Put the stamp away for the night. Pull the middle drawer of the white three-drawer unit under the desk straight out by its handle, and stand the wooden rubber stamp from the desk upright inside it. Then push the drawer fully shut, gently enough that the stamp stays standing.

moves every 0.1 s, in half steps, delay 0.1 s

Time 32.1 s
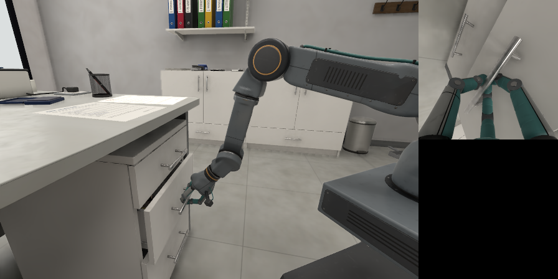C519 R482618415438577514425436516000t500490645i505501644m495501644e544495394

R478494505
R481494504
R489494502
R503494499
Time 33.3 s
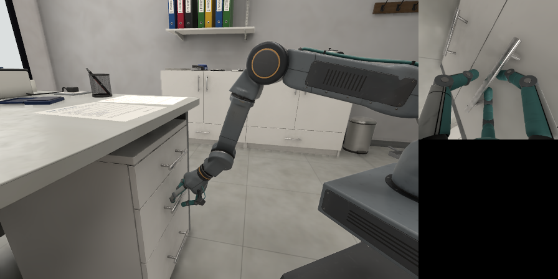C519 R476618416437577514425436516040t500470646i524514646m476514647e543497392

Rt500501500
hold
R506492499
R517478496
R530460494
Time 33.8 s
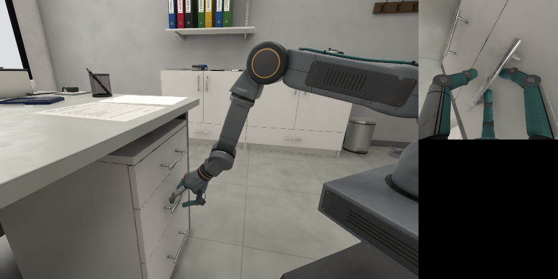C519 R476617416438577514425436516045t500469646i526516647m473515647e543497393

R547442490
R555432488
R561428487
R555436488
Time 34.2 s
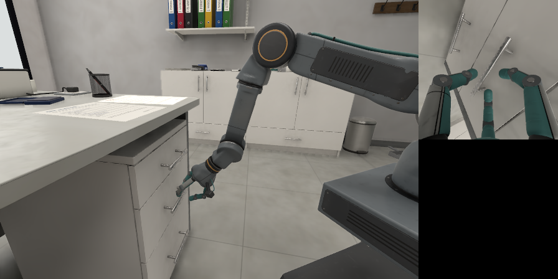C519 R484608414437577514425436516045t500469646i526516647m473515647e546487392

R545448489
R529466492
R517480496
hold
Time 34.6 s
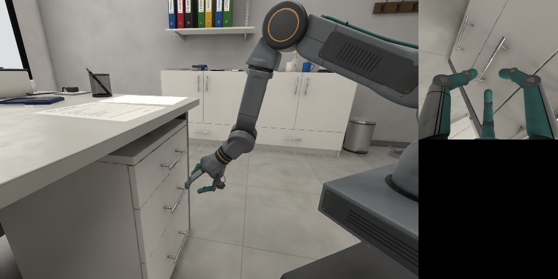C519 R491600413437577514425436516045t500469646i526516647m473515647e551477392

hold
hold
hold
R500498500
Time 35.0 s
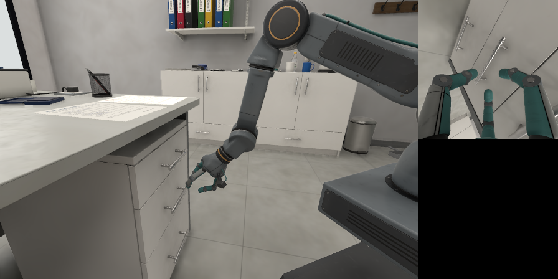C519 R492599413438577514425436516045t500469646i526516647m473515647e551476392

hold
hold
hold
hold
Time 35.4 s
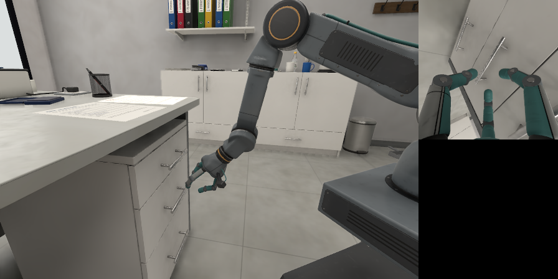C519 R492599413438577514425436516045t500469646i526516647m473515647e551476392

done
